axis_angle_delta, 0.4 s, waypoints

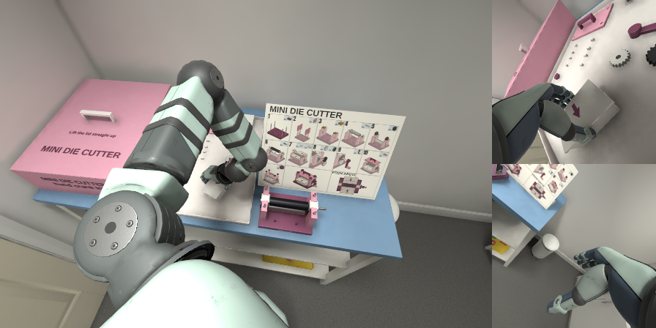R 389 -412 240, 2 -1 -100, 94 34 1, 81, tips 13 -10 103, 18 89 104, 4 90 105, -10 90 102. L 331 402 43, -2 0 -100, 18 -98 0, 59, tips 13 -3 104, 18 -74 105, 3 -74 105, -11 -75 102. Base. Head 43 55. Camera 106 49 744, 41 39 -82, 69 -73 0

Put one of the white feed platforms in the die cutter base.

right position: 0.0 0.0 0.0; rotation: -1.00 -0.01 -0.01 0.1; thumb: 0.0 0.0 0.0; index: 0.0 -0.1 0.0; middle: 0.0 0.1 -0.1; ring: 0.0 0.0 0.0
left position: 0.7 -1.0 4.7; rotation: -0.27 -0.06 -0.96 3.5; gripper: 4.4; thumb: 0.0 -1.5 0.0; index: 0.0 0.8 0.0; middle: 0.0 0.4 0.0; ring: 0.0 0.3 0.0
base: 0.0 0.0 0.0
head: -0.1 0.0
